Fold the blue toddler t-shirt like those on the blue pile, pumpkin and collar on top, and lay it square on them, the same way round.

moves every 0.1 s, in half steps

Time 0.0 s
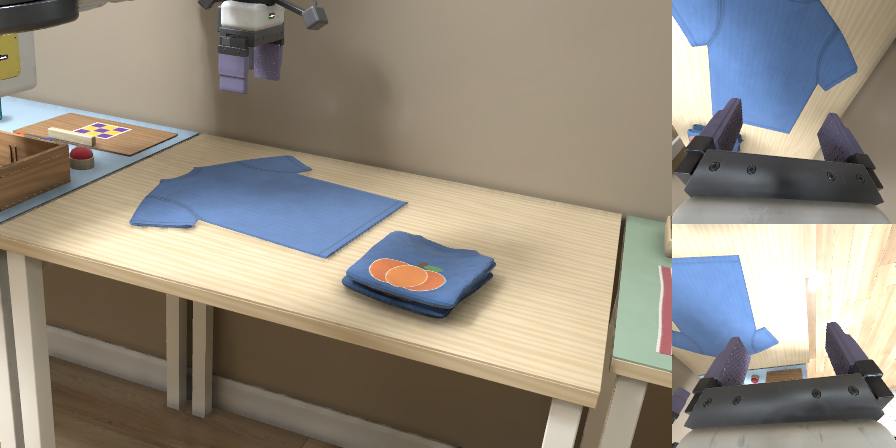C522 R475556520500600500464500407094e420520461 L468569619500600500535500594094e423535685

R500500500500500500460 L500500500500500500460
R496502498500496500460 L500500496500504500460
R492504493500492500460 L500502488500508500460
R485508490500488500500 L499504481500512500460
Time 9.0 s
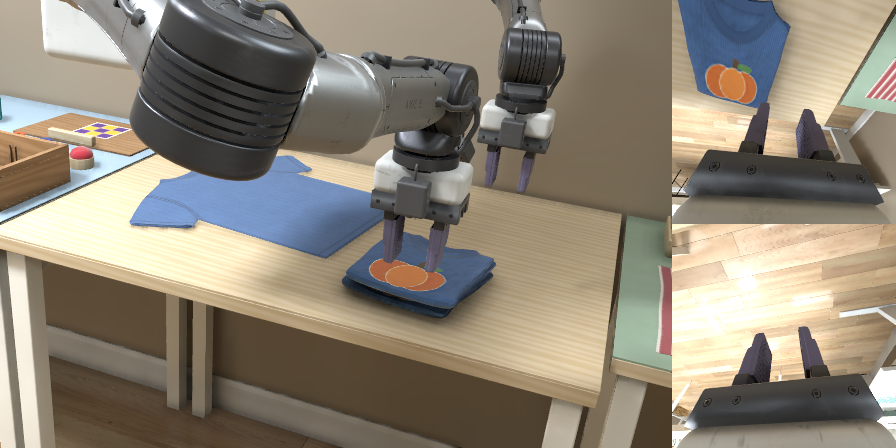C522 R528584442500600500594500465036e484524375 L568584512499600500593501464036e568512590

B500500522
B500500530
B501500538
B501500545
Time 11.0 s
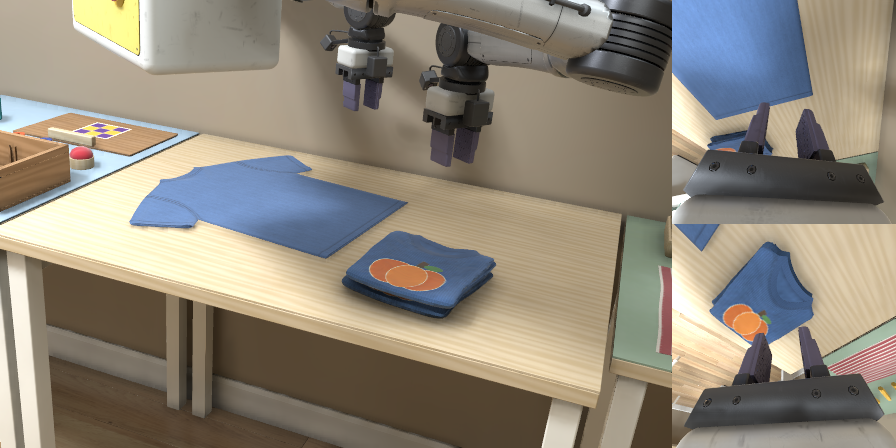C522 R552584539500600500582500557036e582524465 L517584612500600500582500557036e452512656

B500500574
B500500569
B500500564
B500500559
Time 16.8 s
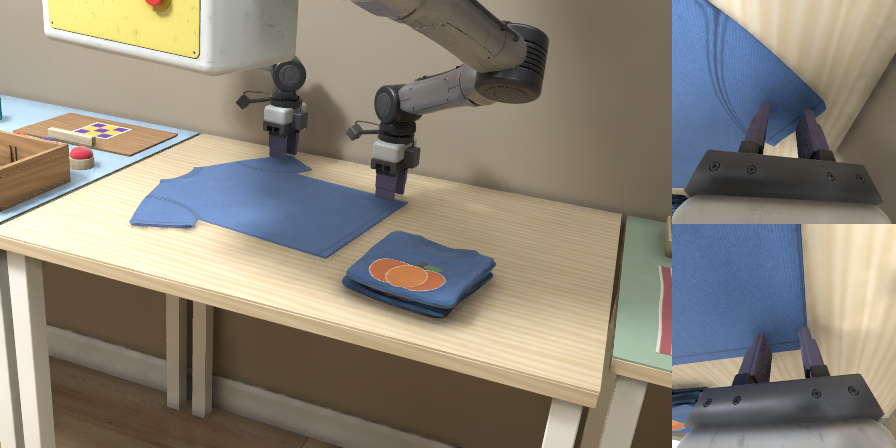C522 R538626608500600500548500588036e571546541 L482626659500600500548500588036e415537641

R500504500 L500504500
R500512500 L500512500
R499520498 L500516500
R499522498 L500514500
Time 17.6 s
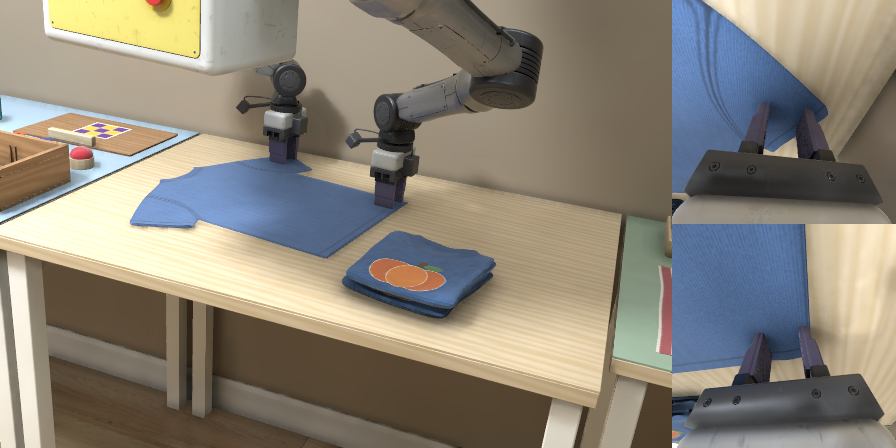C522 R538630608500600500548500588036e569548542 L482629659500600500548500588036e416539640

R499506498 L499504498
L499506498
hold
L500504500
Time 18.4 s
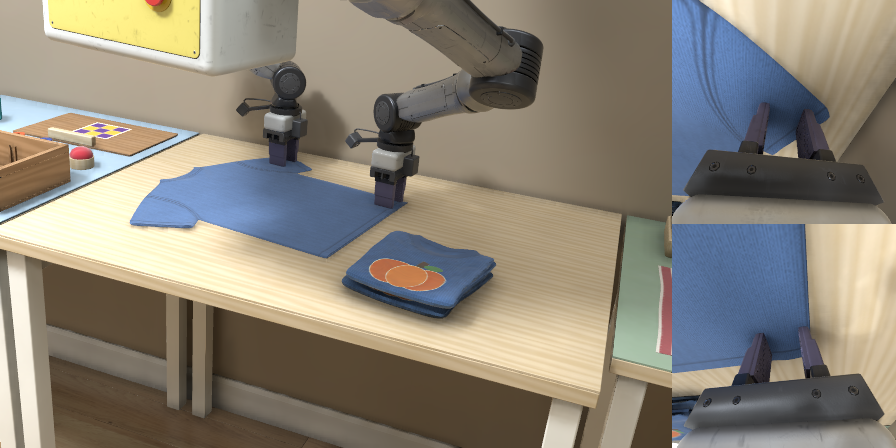C522 R538630608500600500548500588036e569548542 L482630659500600500548500588036e416540639

R499506498500500500492 L499502498500500500493
R498506494 L496504495
R497504492500500500490 L495504494500500500490
R495506491500500500490 L494504492500500500490
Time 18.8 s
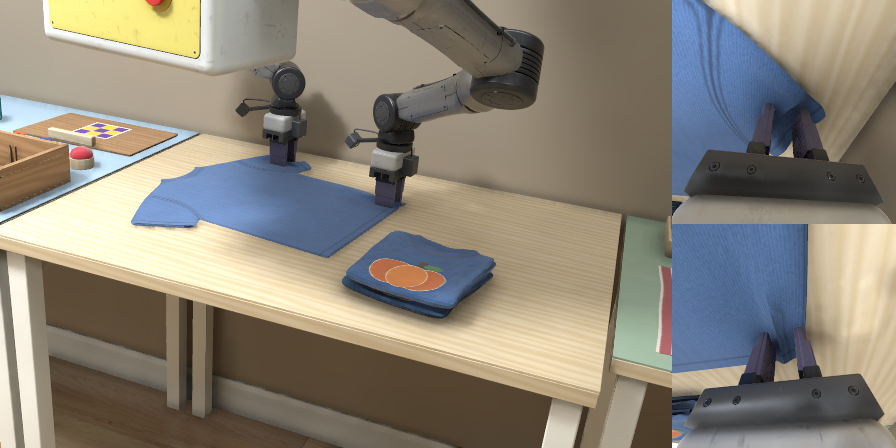C522 R537630607500600500548500588023e569548541 L482630659500600500548500588023e416540639

R497506492500500500490 L494506492500500500490
R495506491 L494506492
R497506490500502500494 L494506492500500500495
R496508488 L493506491
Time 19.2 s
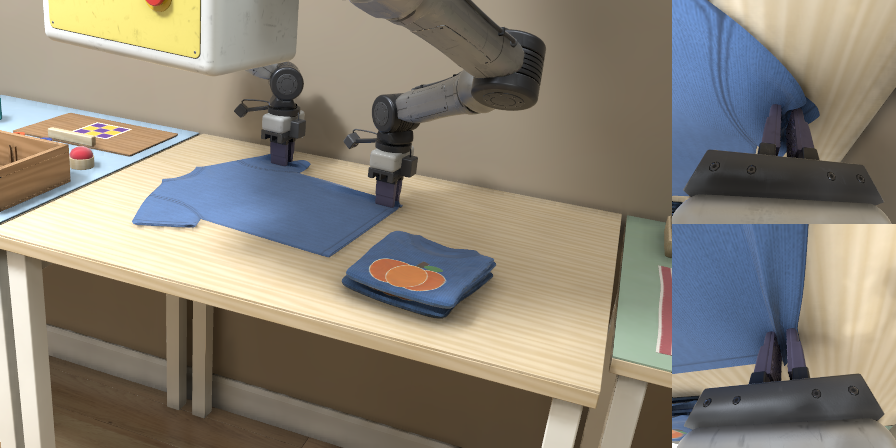C522 R537630607500600500548500587011e570549541 L481630658501600500548499588012e415539640

R497508490500500500496 L493506491498500501496
R496508488 L493506491
R494508489 L494506492498500501495
R495508491
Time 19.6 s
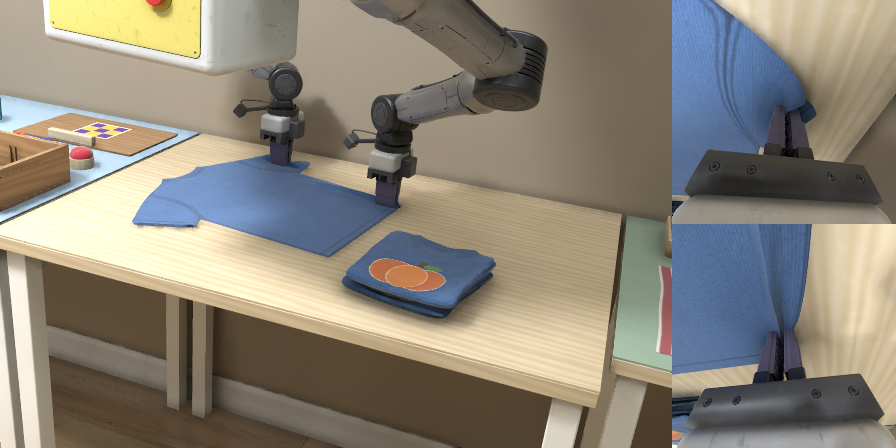C522 R536630606500600500548500587006e570549540 L481630657500600500548500587004e414539640

L496508495
L496508495
hold
hold
hold
hold
hold
hold
hold
hold
hold
hold
hold
hold
L496510495
hold
L496508495
hold
hold
hold
L496506495
hold
L496508495
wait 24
L496510495
L496508495
hold
hold
hold
hold
hold
R497506492 L495502494
R497504492 L494496492
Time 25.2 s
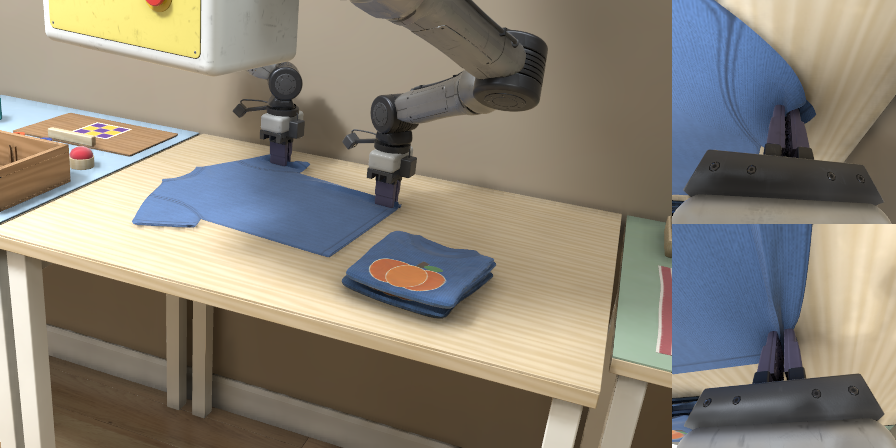C522 R536630605500600500548500587006e570549540 L480630656500600500548500587004e414539640

R497502492 L494490492
R498498494 L495484494
R499496496502500499500 L495478491502500499500
R499494496503500498500 L494476489504500499500
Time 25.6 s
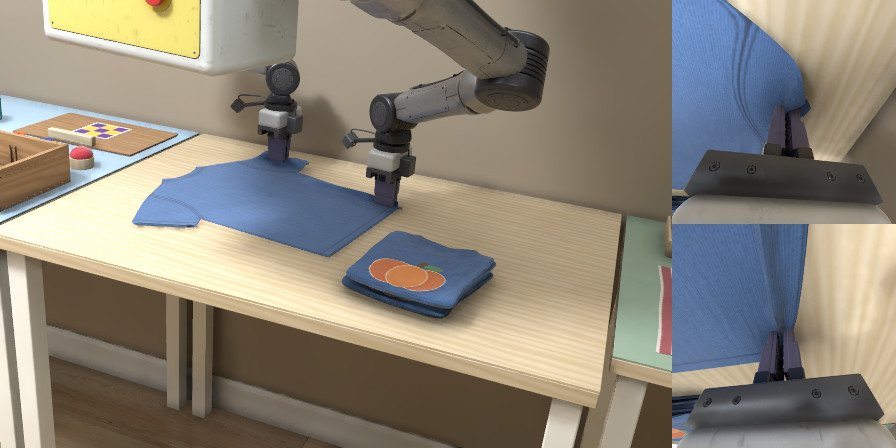C522 R535629604500600501548499588005e571548539 L479626654501600501548499587004e412537641

R498494494505500496500 L493474488508500497500
R498492494509500495500 L491474485509500495500
R497492492511500494495 L488472481509500495500
R495490491511500494500 L488472479511500494500
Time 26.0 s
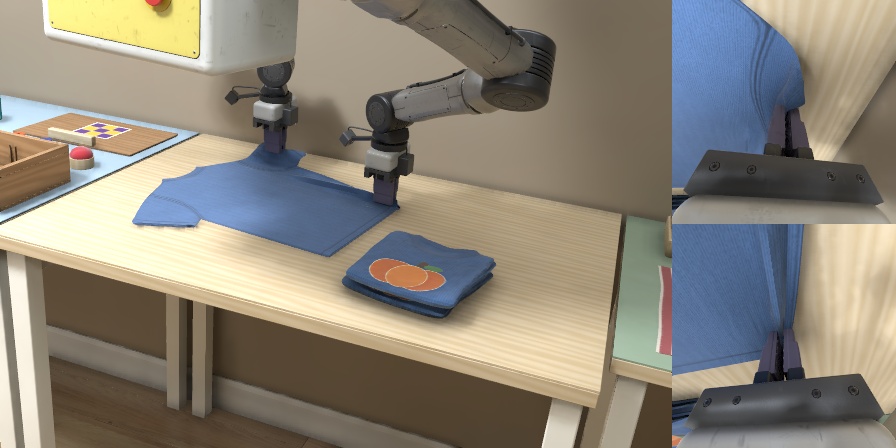C522 R535628603504600507548492587005e573548537 L477621651504600507548492587004e406533642

R497490492511500494500 L486470475511500491500
R495492491511500494500 L482472471511500491500
R494492489512500493500 L480474468511500494500e470482503
R493492488514500492500 L480476465512500493500e474484502
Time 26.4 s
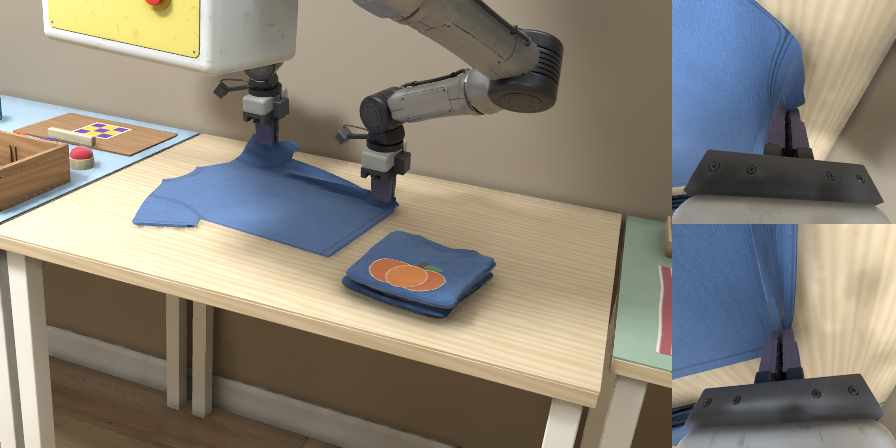C522 R534625601509598516548482586003e575547534 L474615645509598516548482586004e399530643

R494492489514500492500 L481478462512500493500
R493494488512500493500 L476482460512500493500
R492494486512500493500 L474488457515500493500
R492494486514500492500 L476492456515500493500
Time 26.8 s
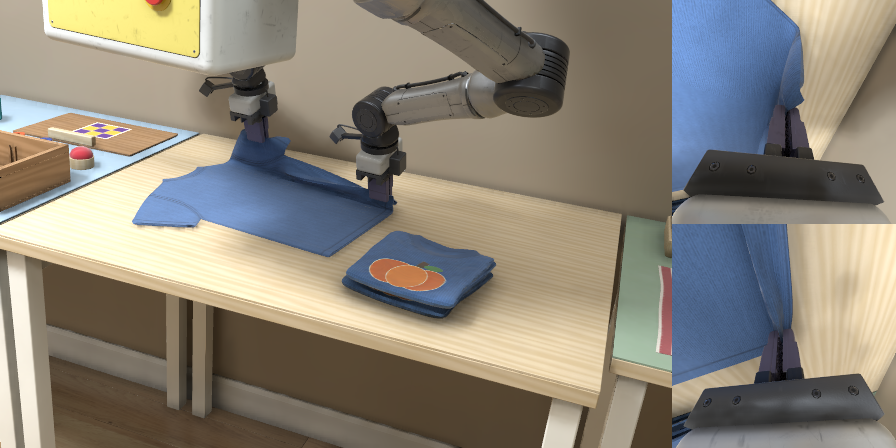C522 R532624598514596525546471584003e576548531 L469611636514596526546471584004e393529643

R492496483514500492500 L474496454514500492500
R491498485514500492500 L474500457514500492500
R492500486514500492500 L474506457514500492500
R493502488514500492500e500508490 L477510457512500493500
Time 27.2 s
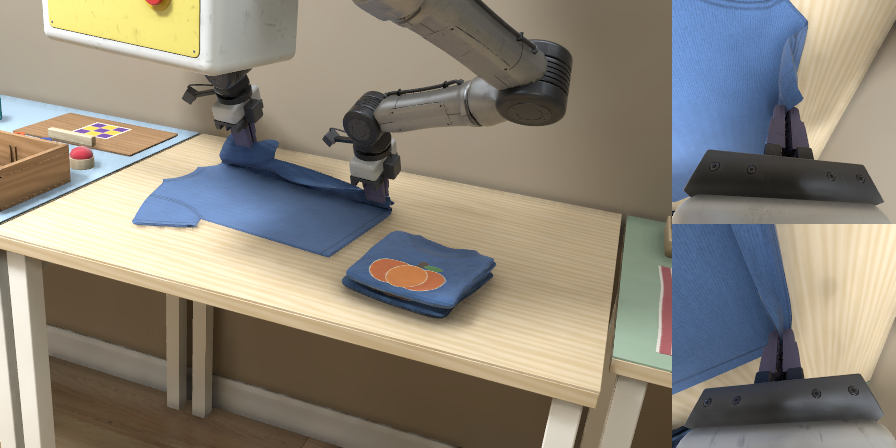C522 R531623595519592535545460580003e577550528 L464611627519592535544460580004e388533641

R493504488514500492500 L479514460512500493500
R493504488514500492500 L480518465514500492500
R494504489512500493500 L480522468514500492500
R495504491512500493500 L483524468512500493500e499530488
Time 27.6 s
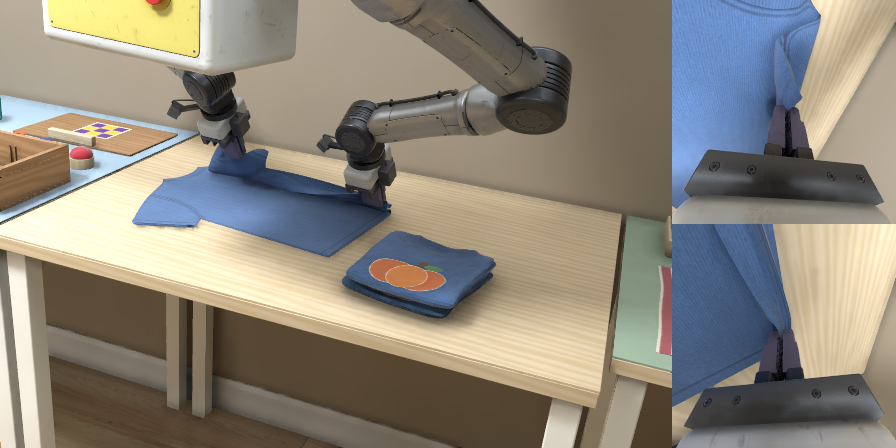C522 R529624593524587543542451576003e577552526 L459615619524587543542450576004e385540638

R495506494512500493500 L485524471511500494500
R495506494511500494500 L487524477511500494500
R497506492509500495500 L487526480509500495500
R497506492506500495500 L489526483508500497500
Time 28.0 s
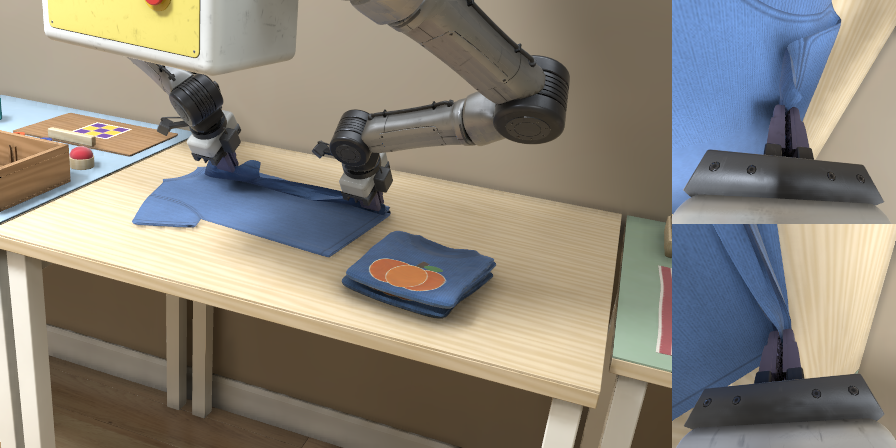C522 R528626591527583549540444572003e576555523 L457620614527583549540444572004e385546636

R499506496 L492524486
R498506497502500499500 L494522489
R499506498 L494522492
R499506498 L497520492
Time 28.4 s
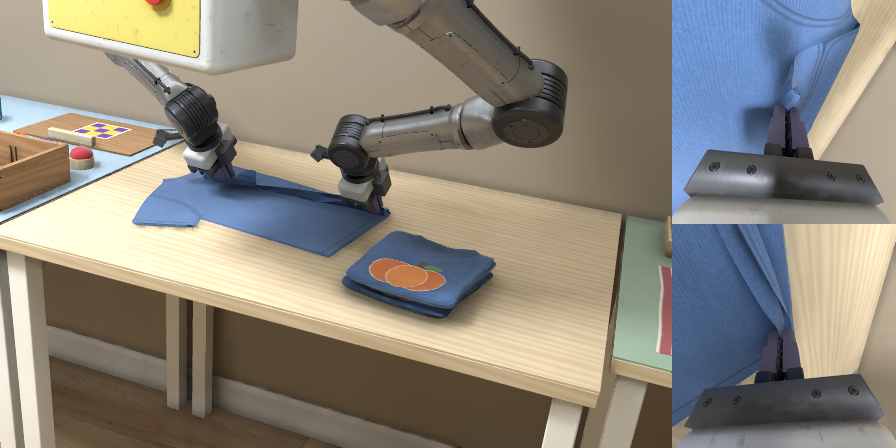C522 R528627591528582550540443572003e575556523 L456624612528582550540443572004e385550634

R499506498 L496516495
L498512497
L499508498
R500502500
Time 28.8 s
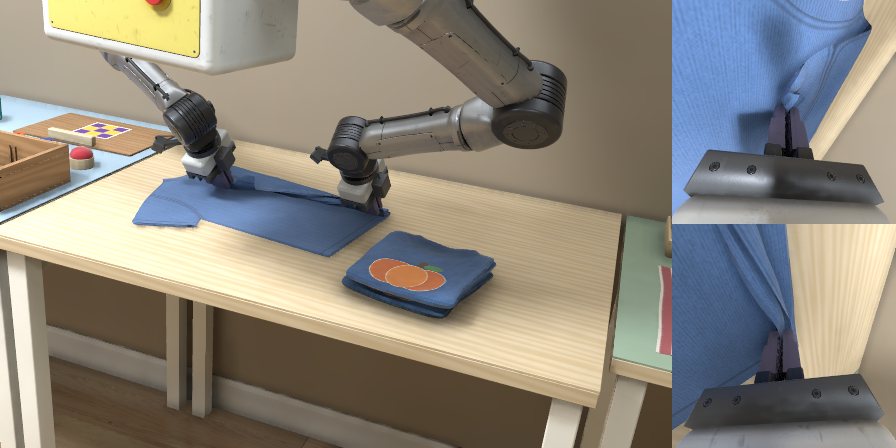C522 R528627590528582550540442572003e575557523 L455627611528582550540443572004e385551633

hold
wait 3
R500500500500500500522 L500500500500500500522
R500498500 L500498500
R500496500 L500496500
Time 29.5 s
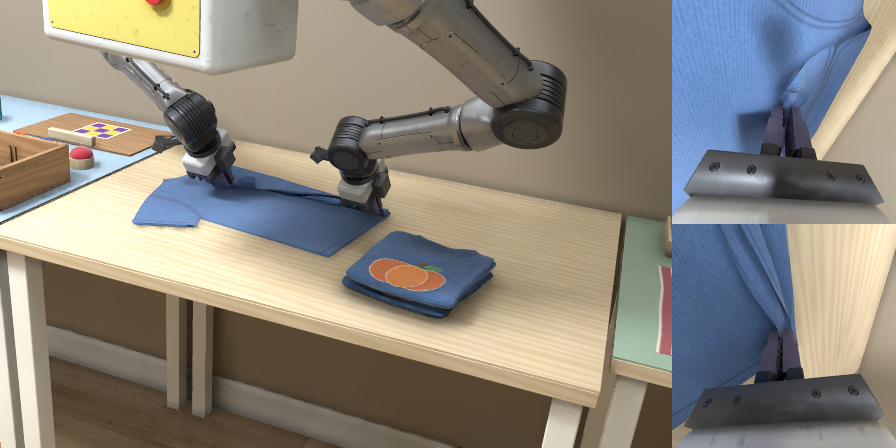C522 R528627590528582550540443572008e575557523 L455627611528582550540443572013e385551633

R500496500 L500496500
R499496498 L499496498
R498494497 L498494497
R495494491 L494494492
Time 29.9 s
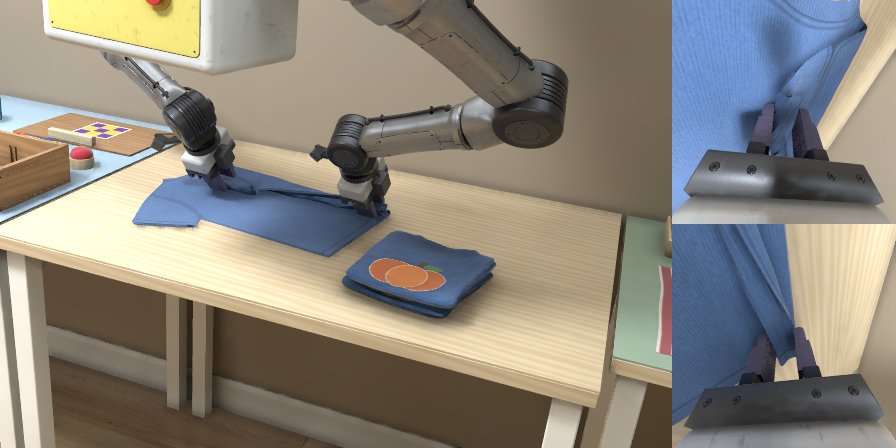C522 R528626590528582550540442572025e575557522 L455626611528582550540443572026e385551633

R493496488 L493494488e501498502
R491494485 L492494483
R490492480 L491492482
R488486479 L487488477
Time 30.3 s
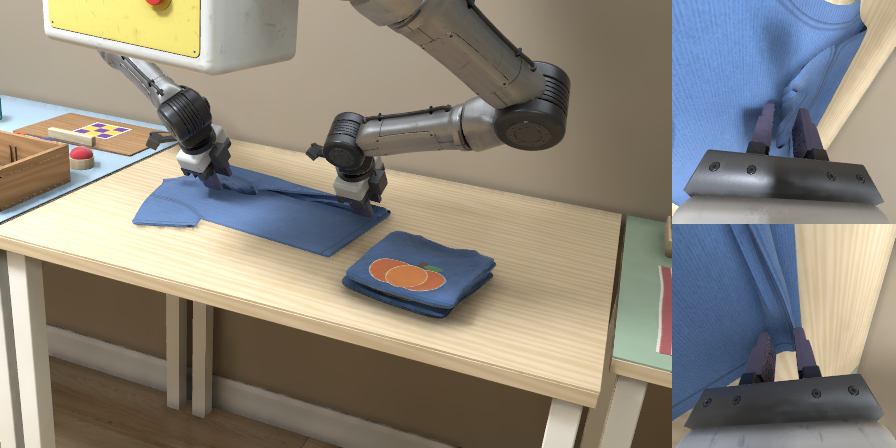C522 R526625586528582550540443572025e576557521 L453624607528582550540443572026e385551633

R487484477498500501510e505494496 L486484475500500500510
R488486479495500504500e507490499 L488486479497500502500
R490490480491500505500 L489490483489500506500
R486492475486500508500 L488492479485500509500
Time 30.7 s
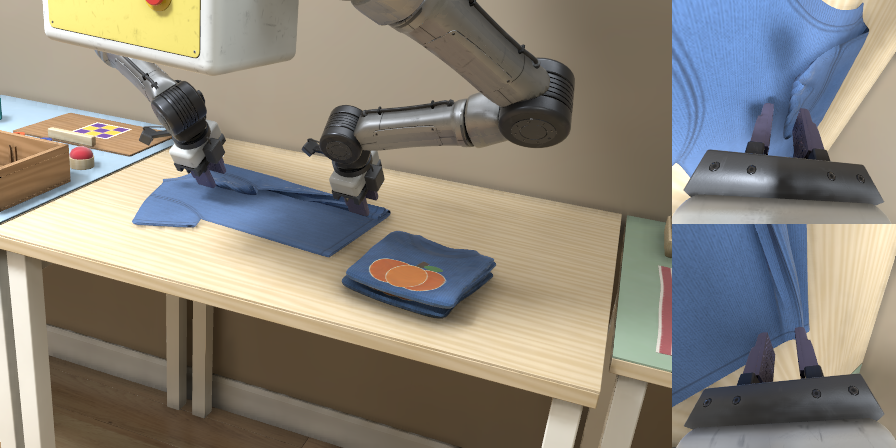C522 R524622582526584547541446574028e577555520 L451622603526584547541446574027e383551632

R479488470481500512500 L485490474481500512500
R479486463477500513500 L483486468479500512500
R478484462474500515500 L480484468475500514500e497480510
R475484458472500517500 L477484464474500515500
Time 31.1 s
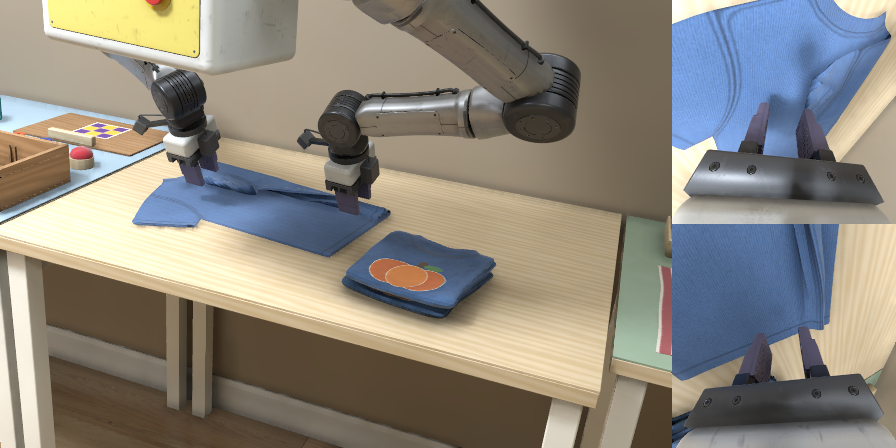C522 R519619575518592533545462581035e578553520 L447619597518592534545462581036e382548634

R477484457471500515500 L478484462471500515500
R476484456471500515500 L479484460471500515500
R475482458474500515500 L479482463474500515500
R478484462477500513500 L481484466475500514500
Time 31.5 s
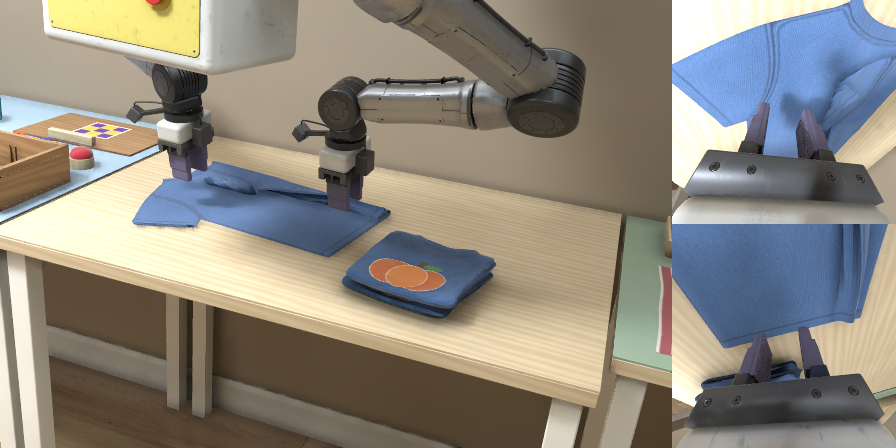C522 R514615565506599512548486587035e580552520 L442615588507599512548486587036e381545635

R481486466479500512500 L484486469479500512500
R485488474483500511500 L486490475483500511500
R488490481486500508500 L489492483488500507500
R493496488 L495496491492500503500
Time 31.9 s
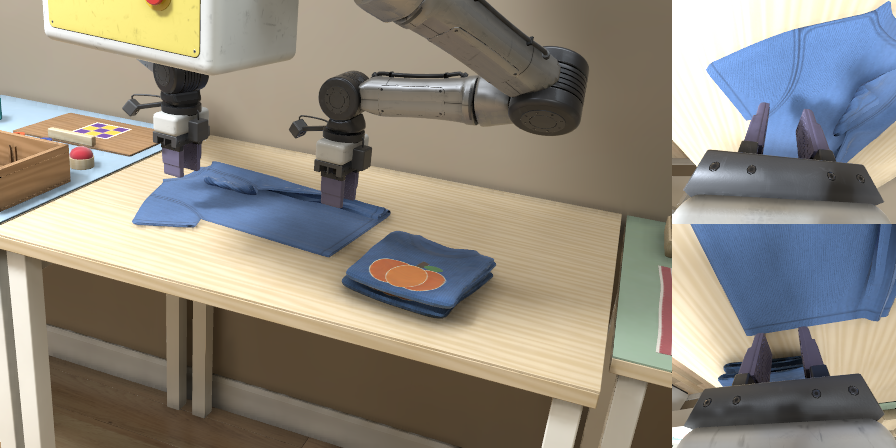C522 R511613560500600500548500587035e580551520 L440613583501600501548499587036e381544635

L498498497
hold
hold
R497502492500500500491 L495502491
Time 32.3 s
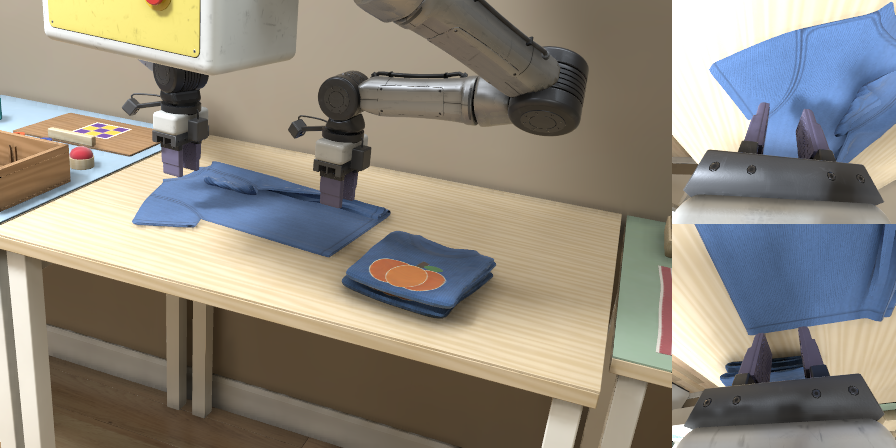C522 R510613559500600500548500587035e580551520 L439613583501600500548500588036e381543635

R491506485e500502500 L491506482
R486512475 L486510473
R485514474 L482514471e507518492
R485520471 L480520468e505520491
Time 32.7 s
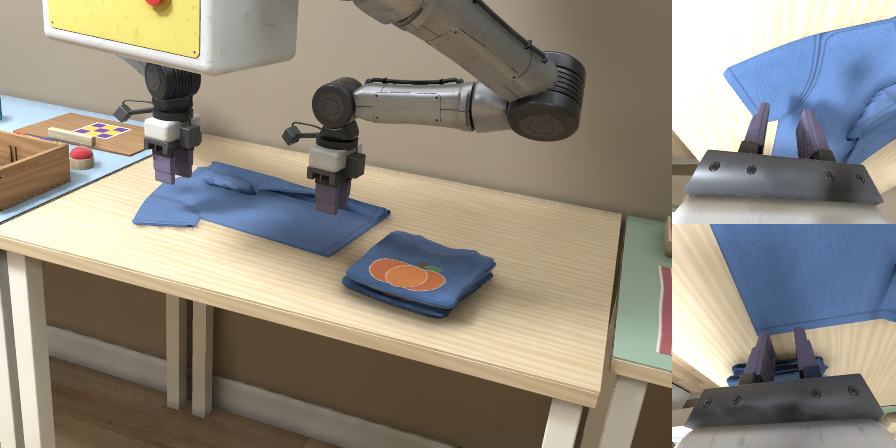C522 R508615554500600500548500588026e580553519 L436615577500600500548500588036e381547634

R485524471 L483524468e503526488
R486528473 L484528469500502503500e501530484
R487530477 L486530475e501528484
R489530483 L490532480500500500500e499522486
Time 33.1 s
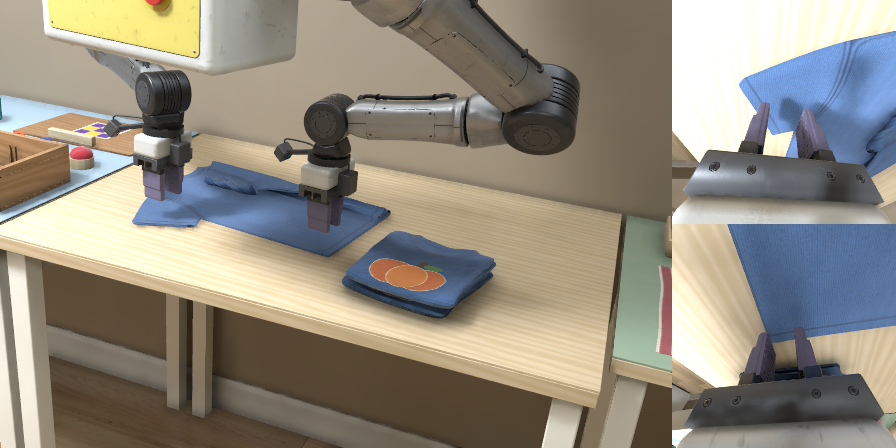C522 R505621549500600500548500588026e578557516 L433621571499600500549500587036e382552631

R491530489 L491532485
R494526492 L493528491
R498522494 L495522494
hold
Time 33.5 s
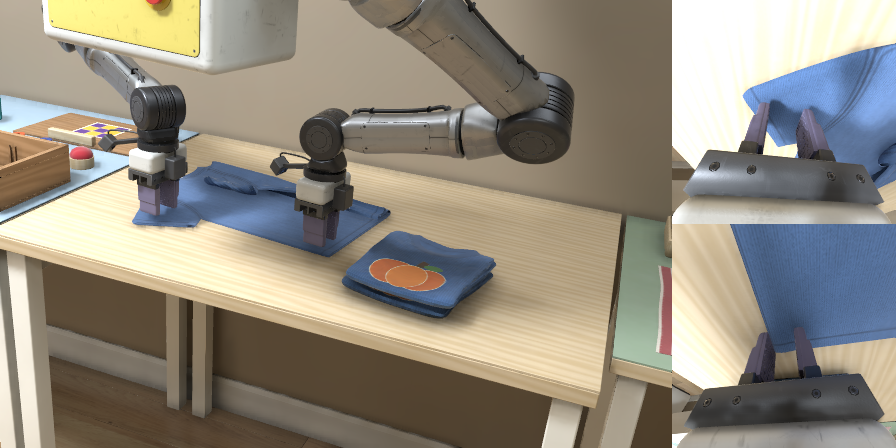C522 R504627547500600500548500587026e576560515 L432627569500600500549500587036e381556629

R500504500
L502500499
hold
L500502500
R500506500 L500508500
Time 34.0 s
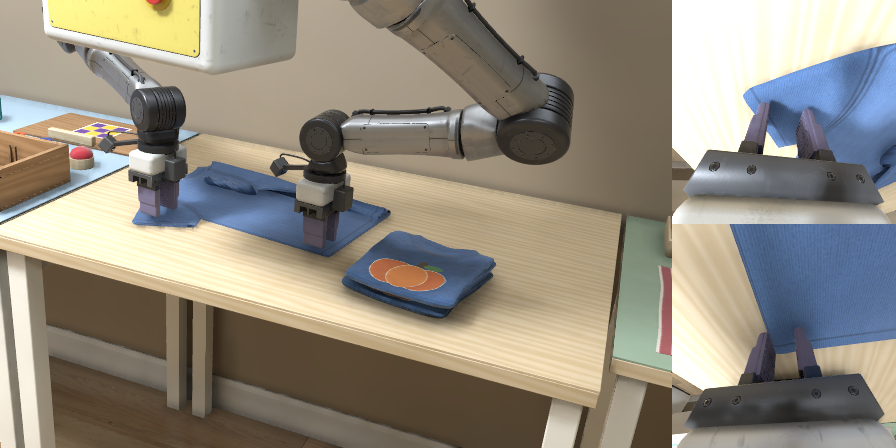C522 R504627547500600500548500587026e576560515 L432627569500600500549500587036e381556628

R500514500 L500514500
R500520500 L500518500
R500518500 L500516500
R500512500 L500510500
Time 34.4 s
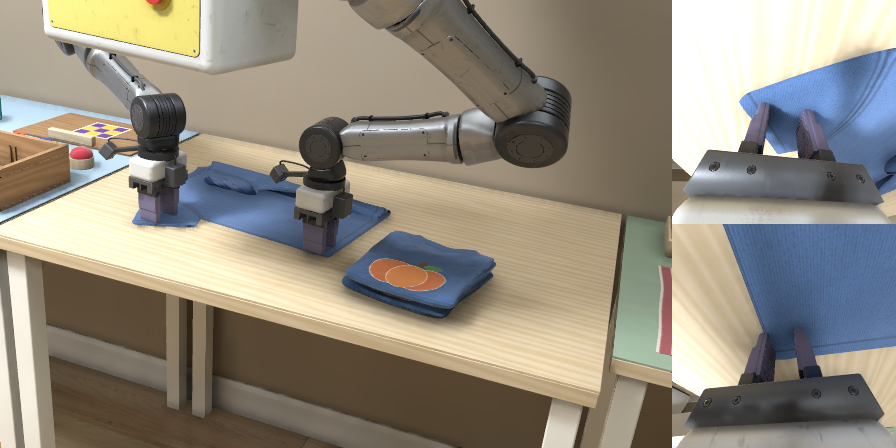C522 R504630547500600500548500587026e575561514 L432630569500600500549500587036e382557628

R500508500
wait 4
R499504498
hold
hold
R500504500498500501495 L498504501500500500493
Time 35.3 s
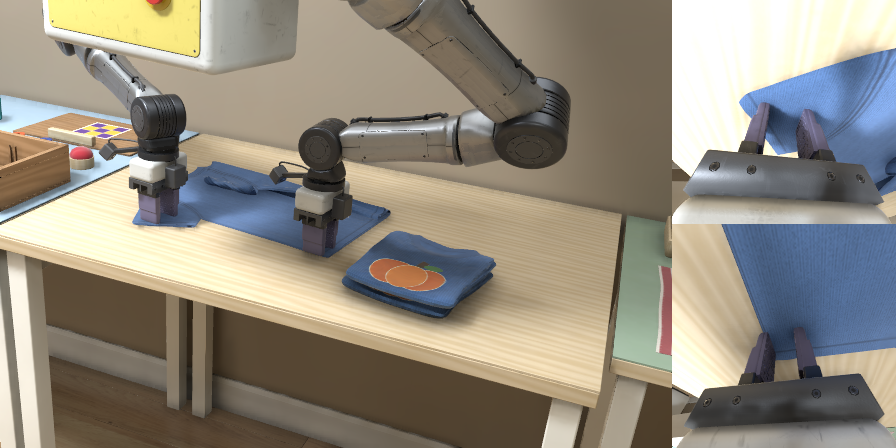C522 R504630547500600500548500587026e575561514 L432630569500600500549500587036e382557628

R501504502 L501504504
R502506503500500500490 L502504506500500500490
R504506505 L503504508500500500490
R502504503498500501496 L503504508500500500490
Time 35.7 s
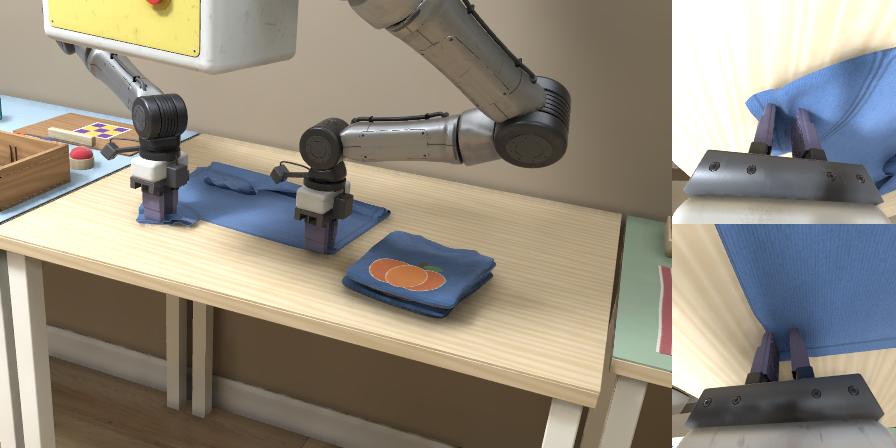C522 R504630548500600500548500588014e575561514 L433630570500600500549500587019e382557628

R504504505 L505504509
R504504505500502500496 L505504509501500502495
R505506506 L505504509
R504506505500500500497 L505504509500500500496
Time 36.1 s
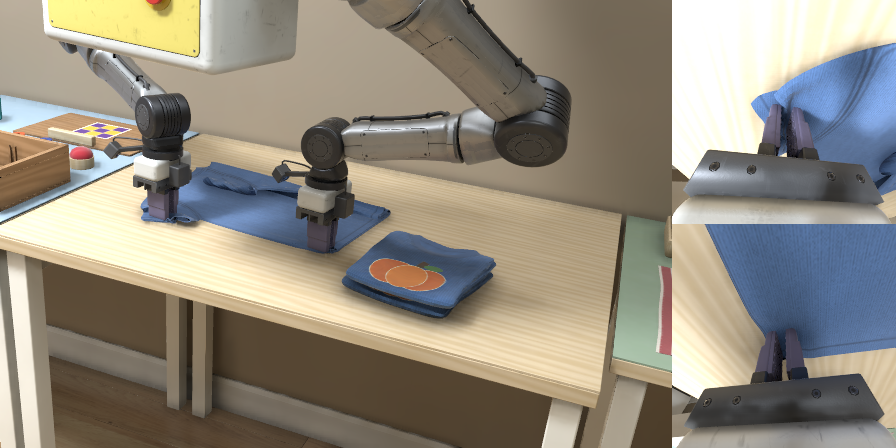C522 R505630549500600500549500587009e575561515 L433630571499600500549501587012e382556629

R505506506 L505504509
R504506505500500500495 L503504510502498499495
hold
R504504502
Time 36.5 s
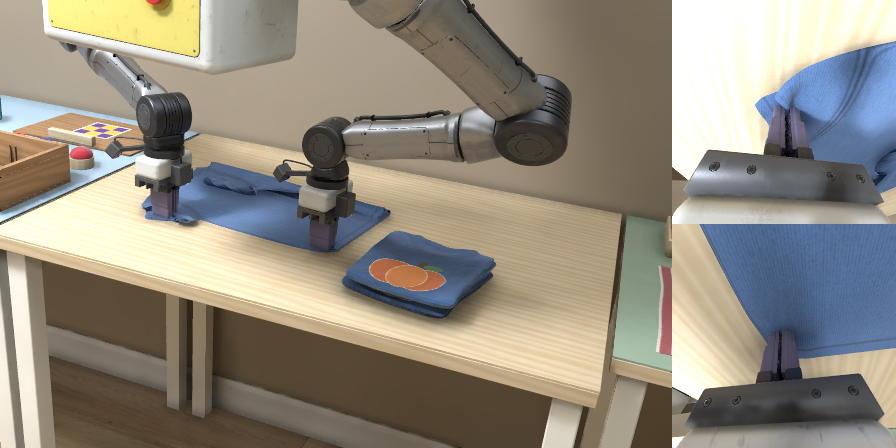C522 R505630550500600500549500587001e575560515 L434630572500600500549500587004e382556629

hold
hold
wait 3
L501498504
R503502500 L502492506
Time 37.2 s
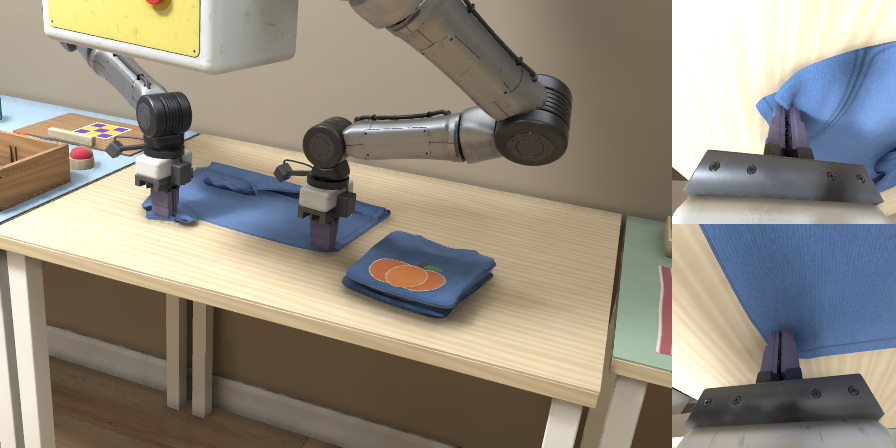C522 R505630550500600500549500587001e575560515 L434630573500600500548500587004e382555629

R502500503 L503486508
R502498503 L505482506
R502494503498500501500 L506480508498502501500
R502492503497500502500 L505478509495502504500
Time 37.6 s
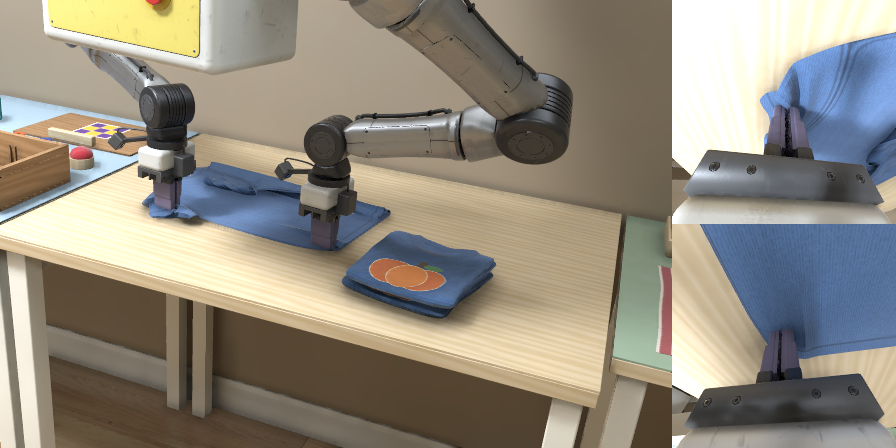C522 R506629551499600499549501587001e576560515 L435626574500600499549501587004e382554630

R502492503492500503500 L507476512494500505500
R504492505491500505500 L508474514491498505500
R502490506491500505500 L511472517491500505500
R505490506489500506500 L510472520489500506500
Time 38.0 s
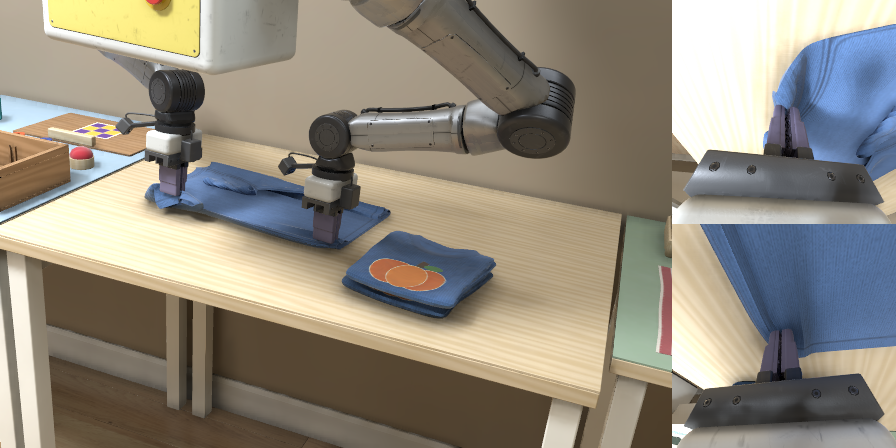C522 R506628551497600494549507587001e577558517 L436621577497600494549507587004e382549633

R505490506488500507500 L513472523488500507500
R506492508488500507500 L515472526488500507500
R506492511488500507500 L518474529488500507500
R506492511488500507500 L517476532488500507500
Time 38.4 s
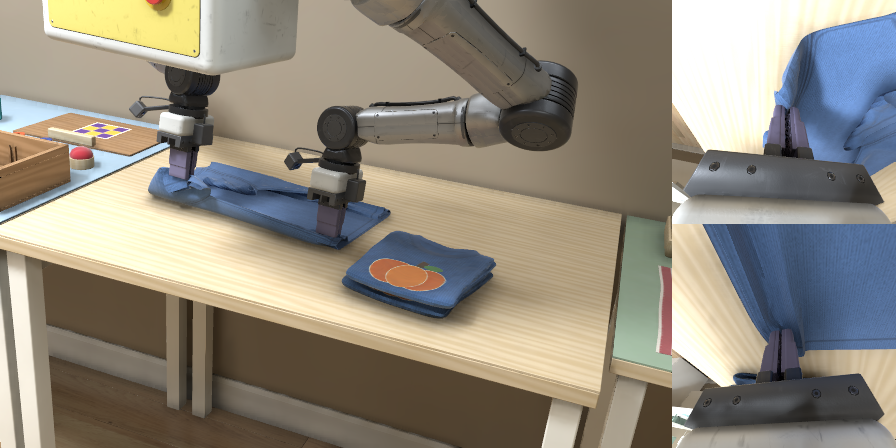C522 R507626553491598484548518586001e577556518 L440615583491598484548518586004e382542636

R507492512488500507500 L520478535486500508500
R507492512486500508500 L521482537486500508500
R507494512486500508500 L522486538486500508500e515472513
R507494512486500508500 L522488538486500508500
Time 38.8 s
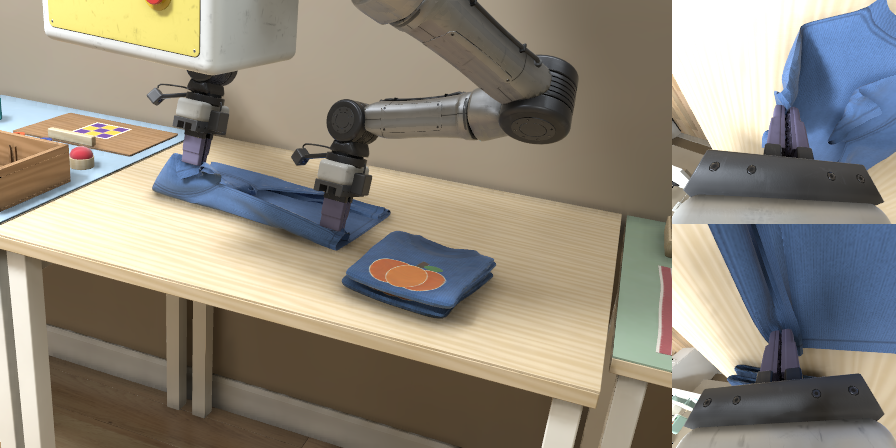C522 R509624556486596475547529583001e578554521 L444611591486596475547529583004e384536639

R507496512486500508500 L524492540486500508500
R508498514486500508500 L524498540488500507500
R508500514486500508500 L522504538488500507500
R507500512488500507500 L521508537486500508500
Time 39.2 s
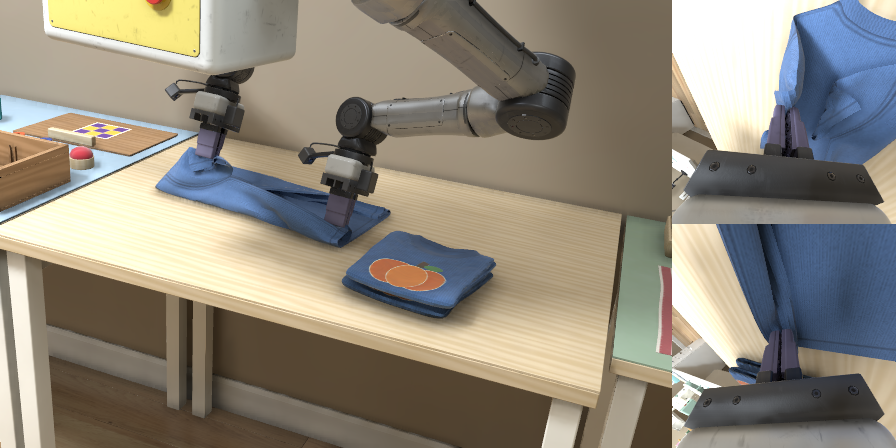C522 R510624559480592465545540580001e577554523 L449611599480592465545540580004e388534641

R506502511486500505500 L520512535486500508500
R506504511486500505500 L519514534488500507500
R506506511488500507500 L516518531488500507500
R505506509489500509500 L515520526488500507500
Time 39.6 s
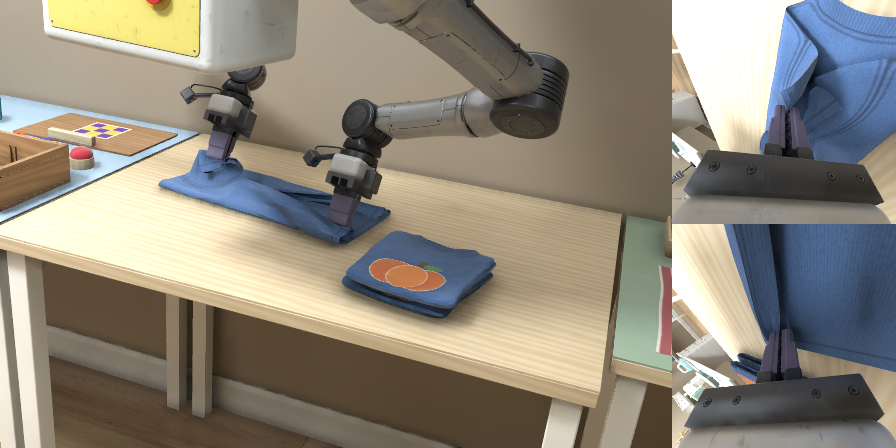C522 R512624561476587457543549576001e575554526 L453614606476587457542550576004e392535641

R505506506488500507500 L513522523489500506500
R504506505489500506500 L512522521489500506500
R502506506491500505500 L510524520491500505500
R502506506494500505500 L509524515495500504500
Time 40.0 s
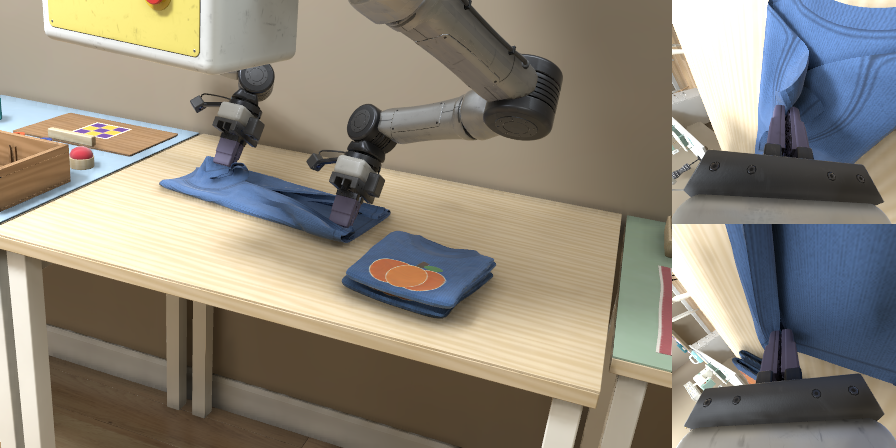C522 R512626563472583451541556572001e574555527 L455619611473582450540557572004e397539640

R504506505 L506522511497500502500
R502506503 L505520509
R501506502 L503520508e514506499
R501506502 L503518508
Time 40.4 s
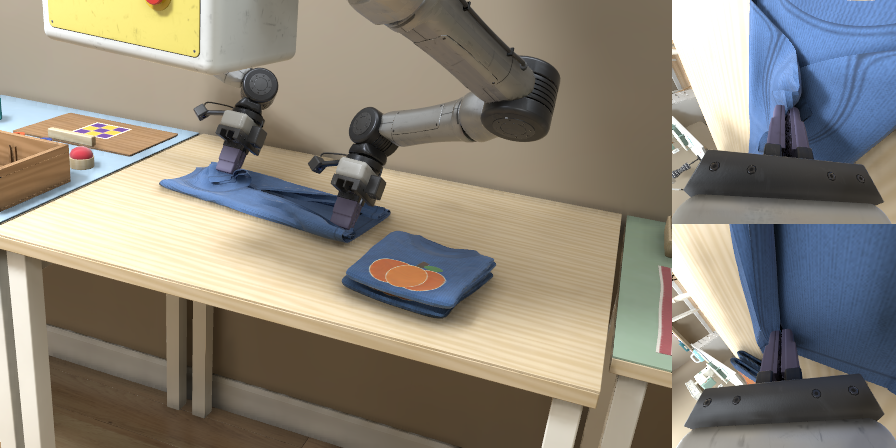C522 R513627563472582450540557572001e573556528 L456623613472582450540558571004e400541639

R501506502 L504514505
L502512503
R500502500 L501508502
hold
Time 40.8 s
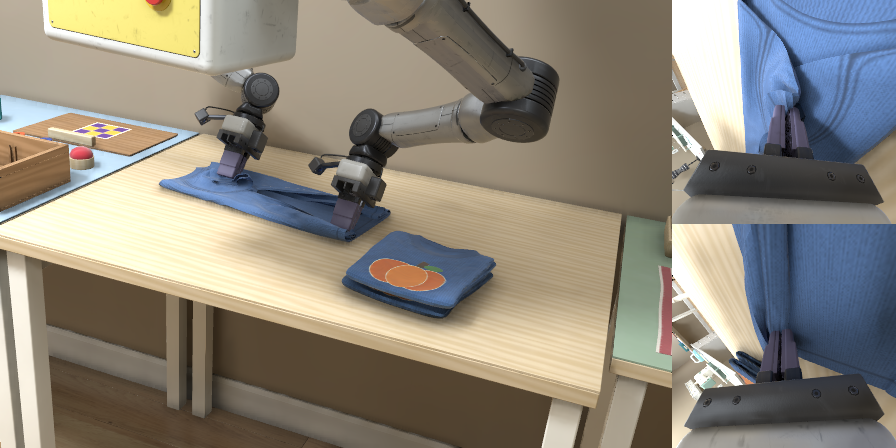C522 R513628563472582450540557572001e573556528 L457625613472582450540557571004e401542639

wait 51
R501498502
R502496506
R506496511e500492513
R508496514
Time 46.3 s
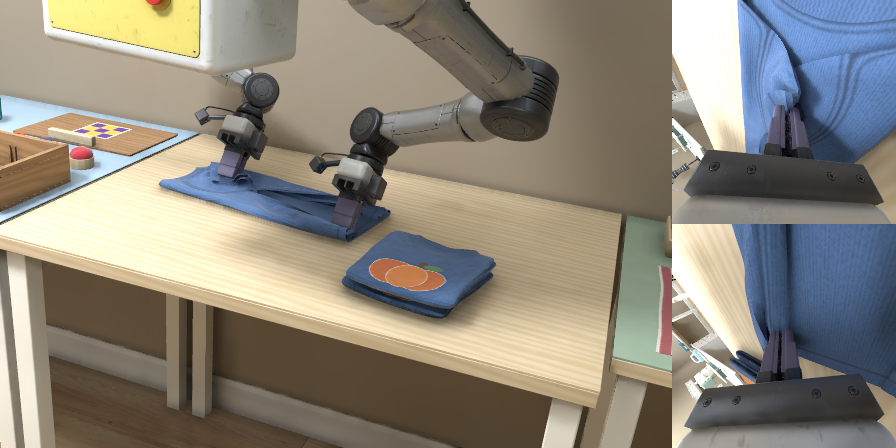C522 R513627564472582450540557572001e573556529 L457625613472582450540557571004e401542639

R509496515
R509496515
R509500515
R509502515
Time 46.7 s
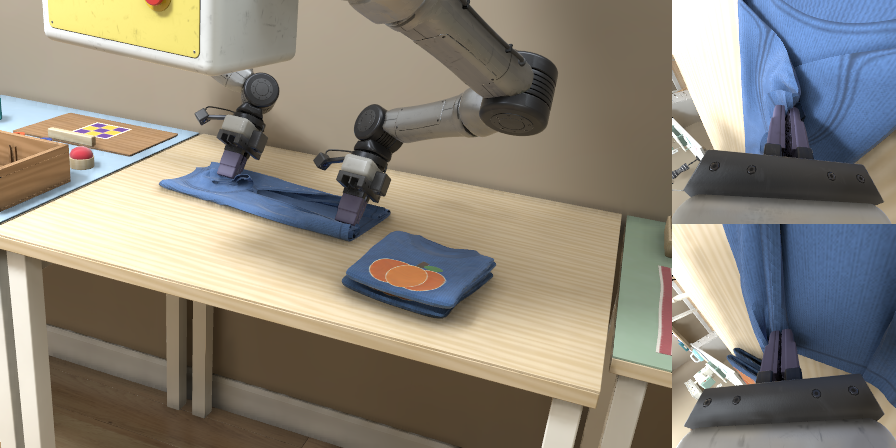C522 R515626568472582450540557572001e572555531 L457625613472582450540557571004e401542639

R508504514
R507504515
R507504512
R505504509
